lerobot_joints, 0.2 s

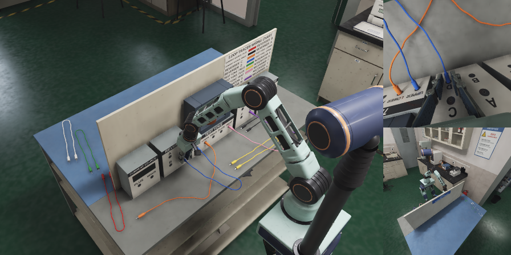R joints -1 41 11 101 -20 28 27, 586 85 901, 21 0 -98, 3 100 1, 24. Torso joints 399. Base. Camera -171 751 2096, 52 -49 -70, -68 -73 0
{"j1.pos": -1.0, "j2.pos": 40.8, "j3.pos": 11.3, "j4.pos": 101.2, "j5.pos": -19.8, "j6.pos": 27.9, "j7.pos": 27.2, "grip.pos": 18, "t1.pos": 399.1, "forward.pos": 0.0, "left.pos": 0.0, "turn_left.pos": 0.0}

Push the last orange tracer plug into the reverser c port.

{"j1.pos": -0.4, "j2.pos": 37.6, "j3.pos": 12.8, "j4.pos": 102.5, "j5.pos": -19.1, "j6.pos": 29.8, "j7.pos": 25.7, "grip.pos": 18, "t1.pos": 399.2, "forward.pos": 0.0, "left.pos": 0.0, "turn_left.pos": 0.0}
